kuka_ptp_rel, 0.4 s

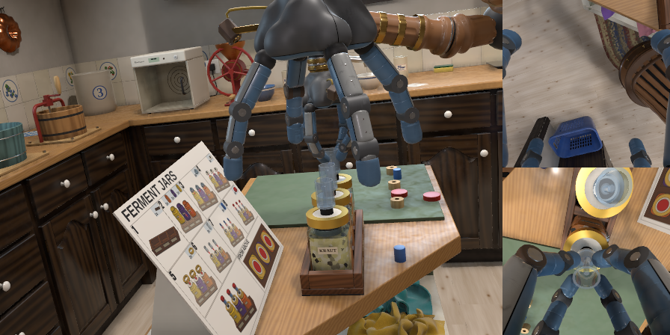R joints 43 -2 -35 106 0 -105 50, 522 -289 201, 1 2 -100, 54 -84 -2, 29, tips 0 -23 179, 24 0 179, 0 25 179, -24 0 179. L joints -12 27 10 89 -5 -116 90, 712 192 345, 0 0 -100, 0 -100 0, 195, tips 0 110 179, 110 0 179, 0 -110 179, -110 0 179. Torso joints 689. Base. Camera 912 736 491, -19 -94 -26, -96 24 -14

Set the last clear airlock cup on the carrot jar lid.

R: PTP_REL {A1 -0.03, A2 -0.11, A3 0.08, A4 -0.52, A5 -0.06, A6 0.61, A7 -0.08}
R: GRIP(29.8)
R: SET_thumb({thumb_x 0.0, thumb_y -9.3, thumb_z 3.9})
R: SET_index({index_x 16.0, index_y -1.0, index_z 7.1})
R: SET_middle({middle_x 0.5, middle_y 14.3, middle_z 6.3})
R: SET_ring({ring_x -15.3, ring_y 0.7, ring_z 6.6})
